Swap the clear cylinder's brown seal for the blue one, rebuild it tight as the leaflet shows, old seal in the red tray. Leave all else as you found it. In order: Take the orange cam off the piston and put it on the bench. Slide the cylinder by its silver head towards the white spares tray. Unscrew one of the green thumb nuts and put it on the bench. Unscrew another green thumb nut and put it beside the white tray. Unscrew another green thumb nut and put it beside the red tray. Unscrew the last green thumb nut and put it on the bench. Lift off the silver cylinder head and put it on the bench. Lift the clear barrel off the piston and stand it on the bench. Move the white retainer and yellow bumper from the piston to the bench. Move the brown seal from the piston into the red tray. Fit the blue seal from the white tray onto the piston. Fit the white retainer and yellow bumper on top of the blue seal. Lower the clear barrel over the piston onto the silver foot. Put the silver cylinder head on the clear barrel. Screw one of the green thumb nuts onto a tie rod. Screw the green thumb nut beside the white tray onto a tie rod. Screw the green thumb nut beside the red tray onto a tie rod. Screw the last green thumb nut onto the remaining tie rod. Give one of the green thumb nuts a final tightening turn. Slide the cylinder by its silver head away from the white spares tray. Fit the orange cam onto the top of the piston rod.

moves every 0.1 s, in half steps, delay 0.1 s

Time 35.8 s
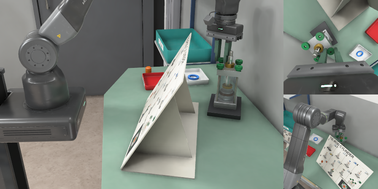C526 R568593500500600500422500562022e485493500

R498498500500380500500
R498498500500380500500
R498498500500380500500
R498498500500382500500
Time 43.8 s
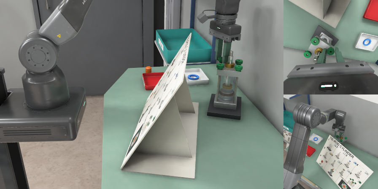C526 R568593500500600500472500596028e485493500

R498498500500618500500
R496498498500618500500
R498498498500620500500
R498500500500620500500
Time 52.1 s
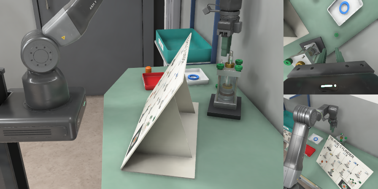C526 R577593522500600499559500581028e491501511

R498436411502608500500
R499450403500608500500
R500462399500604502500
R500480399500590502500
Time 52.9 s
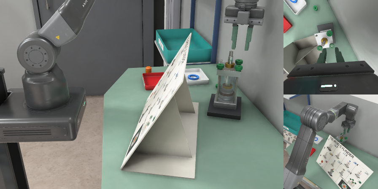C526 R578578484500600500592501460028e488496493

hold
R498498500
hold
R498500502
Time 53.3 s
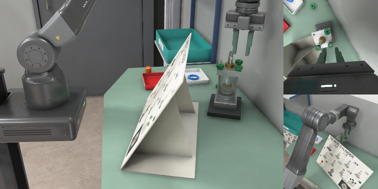C526 R578581482499600500591501458028e489496492

R498512502
R498526502
R498542500498500498500
R496550500
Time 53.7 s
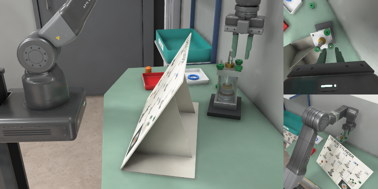C526 R578585482500600500591500458028e490497492

R496544502500500500500
R498532500
R498516500
hold
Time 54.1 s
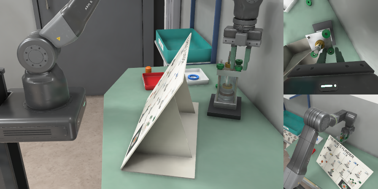C526 R578594482500600500591500458028e492499492

hold
R498498500500500500472
hold
hold
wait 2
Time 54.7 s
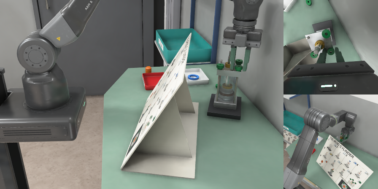C526 R578594482500600500591500458028e492499492

hold
hold
hold
R498498500500450500500
R498498500500400500500
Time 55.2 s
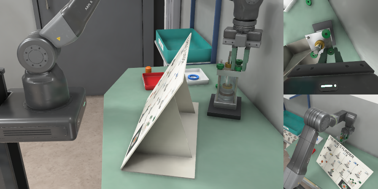C526 R578594482500600500593500462022e492499492

R498498500500382500500
R498498500500380500500
R498498500500380500500
R498498500500382500500
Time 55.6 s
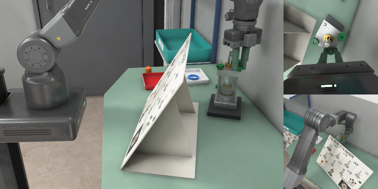C526 R578594482500600500588500547022e492499492

R498498500500382500500
R498498500500380500500
R498498500500380500500
R498498500500380500500
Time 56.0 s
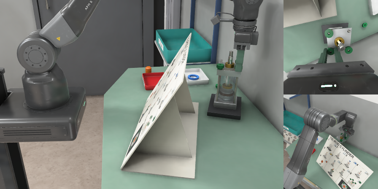C526 R578594482500600500518500598022e492499492

R498498500500380500500
R498498500500380500500
R498498500500380500500
R498498500500380500500
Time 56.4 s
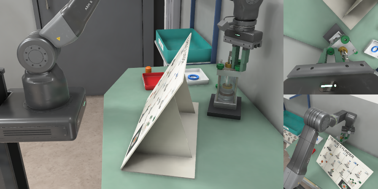C526 R578594482500600500434500575022e492499492

R498498500500382500500
R498498500500382500500
R498498500500380500500
R498498500500380500500
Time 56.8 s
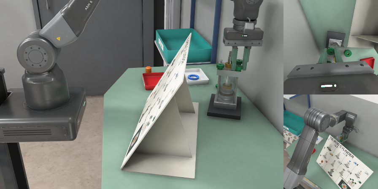C526 R578594482500600500400500496022e492499492

R498498500500380500500
R498498500500384500510
R498498500500408500506
R498498500500444500500
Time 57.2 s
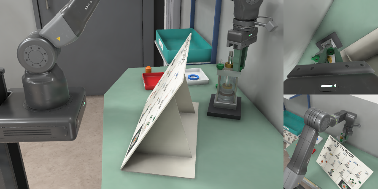C526 R578594482500600500438500422022e492499492

R498498500500514500500
R498500500500582500500
R498500500500614500500
R496498500500620500500
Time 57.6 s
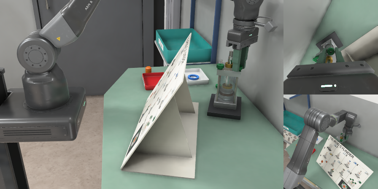C526 R578594482500600500421500439028e493499492

R496498502500620500500
R498498502500620500500
R498498500500620500500
R498498500500620500500
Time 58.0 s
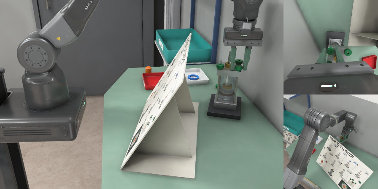C526 R578594482500600500403500525028e492499492

R498498500500620500500
R498498500500618500500
R500498502500618500500
R500500502500620500500
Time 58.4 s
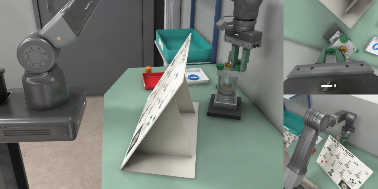C526 R577594482500600500458500591028e492499492

R498500500500620500500
R498498502500620500500
R498498500500620500500
R498498500500620498500
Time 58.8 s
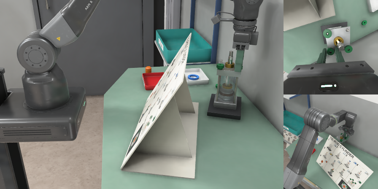C526 R578594482500600500546500589028e492499492

R498498500500618498500
R498498500500618500500
R498498500500620500500
R498500500500620500500
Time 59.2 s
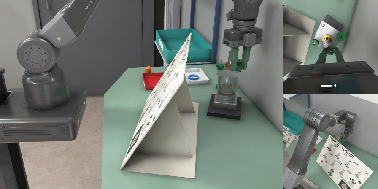C526 R578594482500600500598500520028e492499492

R498498500500620500500
R498498500500614498472
R498498500500582498500
R496498500500536500500
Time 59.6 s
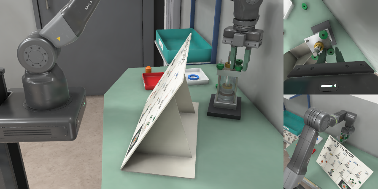C526 R578594482500600500580500440028e492499492

R498498500500470500500
R498498500500412500500
R498498502500384500500
R498498502500380500500
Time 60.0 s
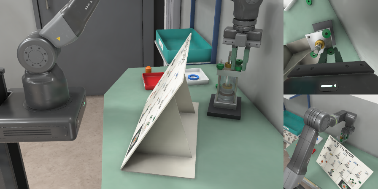C526 R578594482500600500595500470022e492499492

R498498502500380500500
R498498502500380500500
R498498502500380500500
R498498502500382500500
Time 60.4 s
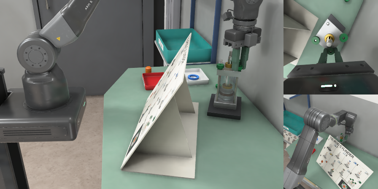C526 R578594482500600500583500556022e492499492

R498498502500382500500
R496498502500380500500
R496498502500380500500
R496498500500380500500
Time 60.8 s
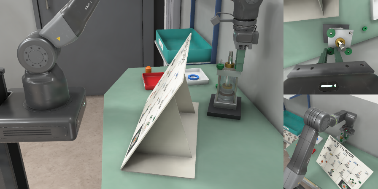C526 R578594482500600500508500600022e492499492

R496498500500380500500
R496498500500380500500
R496498500500382500500
R496498500498382500500
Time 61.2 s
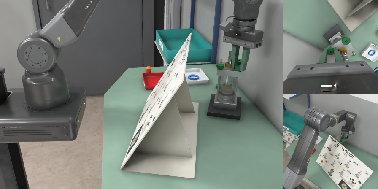C526 R578594482500600501427500568022e492499492

R498498500498380500500
R498498500500380500500
R498498500500380500500
R498498500500380500500
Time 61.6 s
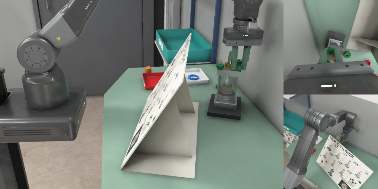C526 R578594482500600500401500486022e492499492

R498498500500380500500
R498498500500388500510
R498498500500418500506
R498498500500454500500
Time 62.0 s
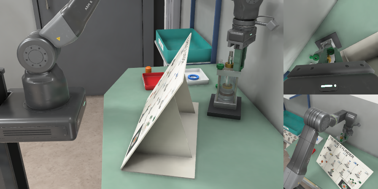C526 R577593482500600500445500417022e492499492

R498498500500480500500
hold
hold
hold
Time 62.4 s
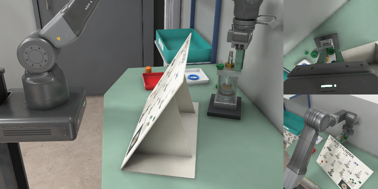C526 R578593482500600500457500410028e492499492

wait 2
R498500500500550500500
R498500500500600500500
R498498500500618500500
R498498500500620500500
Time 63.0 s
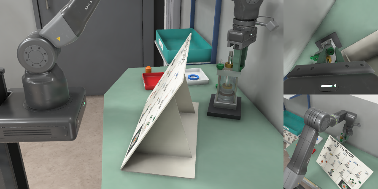C526 R578594482500600500428500431028e493499492

R498498500500620500500
R498498500500620500500
R498498500500618500500
R498498500500618500500
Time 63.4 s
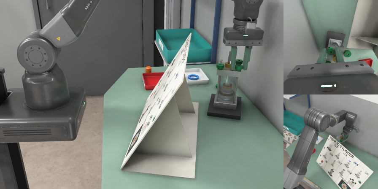C526 R578594482500600500401500514028e492499492

R498500500500620500500
R498500500500620500500
R498498500500620500500
R498498500500620500500
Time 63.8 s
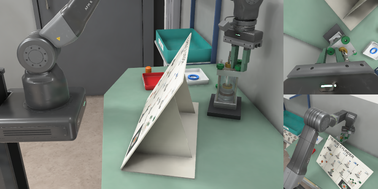C526 R578594482500600500449500586028e492499492

R498498500500618500500
R498498500500618500500
R498498500500620500500
R498498500500620500500
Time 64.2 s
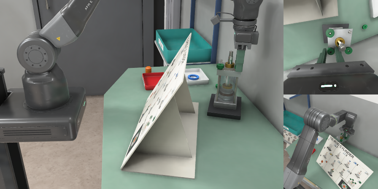C526 R578594482500600500535500594028e492499492

R498500502500620500500
R498500502500620500500
R498498500500618500500
R498498498500618498500
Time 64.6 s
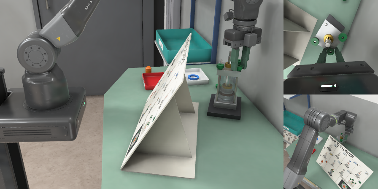C526 R578594482500600500595500530028e493499492

R498498500500620498500
R498498500500614500472
R498498500500582500500
R498498500500538500500
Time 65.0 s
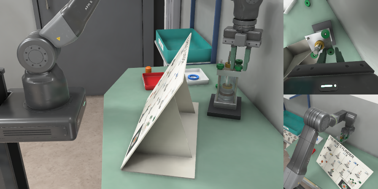C526 R578594482500600500584500446028e492499492

R498498500500470500500
R498498500500410500500
R498500500500384500500
R498500500500380500500
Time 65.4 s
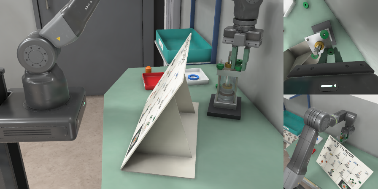C526 R578593482500600500591500460021e493499492

R498500500500382500500
R498500500500382500500
R498500500502380500500
R498500500502380500500
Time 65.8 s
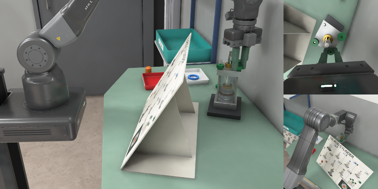C526 R578593482500600500589500546021e492499492

R498500500500380500500
R498500500500380500500
R500500500500380500500
R500500500500380500500
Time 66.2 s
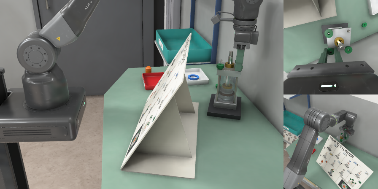C526 R577593482500600500519500598021e492499492

R500500500500380500500
R500500500500382500500
R498500500500382500500
R498500500500380500500
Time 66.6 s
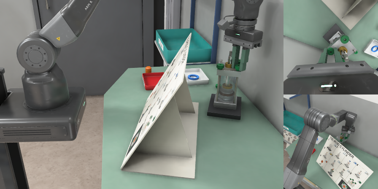C526 R578593482500600500435500576021e493499492

R498500500500380500500
R498500500502380500500
R498500500502380500500
R498500500500380500500
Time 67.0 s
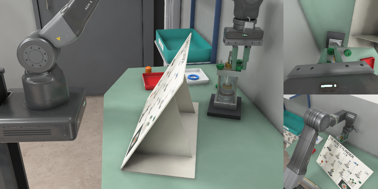C526 R578593482500600500400500497021e492499492

R498500500500380500500
R498500500500388500510
R498500500500418500507
R498500500500462500500
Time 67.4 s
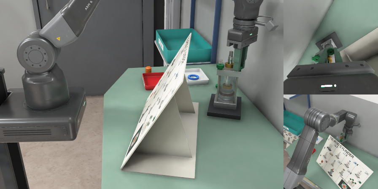C526 R578593482500600500438500421021e493499492

R498500500500530500500
R498500500500590500500
R498498500500616500500
R498496500500620500500
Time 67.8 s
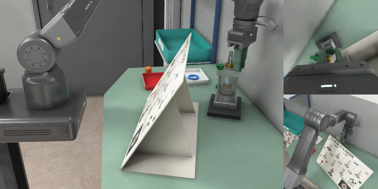C526 R578594482500600500427500431028e493499492

R498496500500618500500
R498498500500618500500
R498500500500620500500
R498498500500620500500
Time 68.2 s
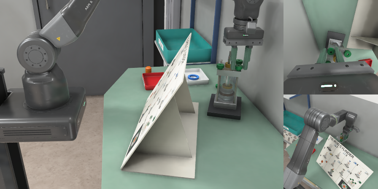C526 R578593482500600500401500513028e493499492

R498498500500620500500
R498498502500620500500
R498498502500620500500
R498498500500618500500
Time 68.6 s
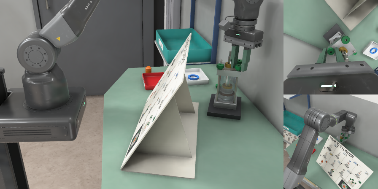C526 R578593482500600500449500586028e492499492

R498500500500618500500
R498500500500620500500
R498498500500620500500
R496498500500620500500
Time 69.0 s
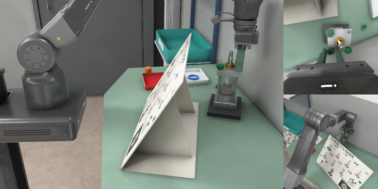C526 R578593482500600500535500594028e492499492

R498498500500620500500
R498498500500618500500
R498498500500618500500
R498498500500620500500
